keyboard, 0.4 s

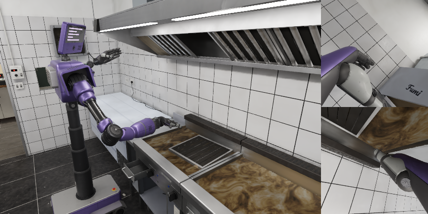R 161 678 1840, 66 -48 58, 10 82 56, 52, tips 98 182 130, 47 252 169, 8 268 179, -31 253 170, -70 218 145. L -545 140 2496, 94 -15 -31, -24 34 -91, 168, tips 26 19 216, 37 -182 218, 7 -183 219, -22 -184 213, -49 -181 180. Camera 1845, -1 32 95, 100 3 0

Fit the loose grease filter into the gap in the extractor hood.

R> d20 r41 s23 q4 l1 thumb 0 1 0
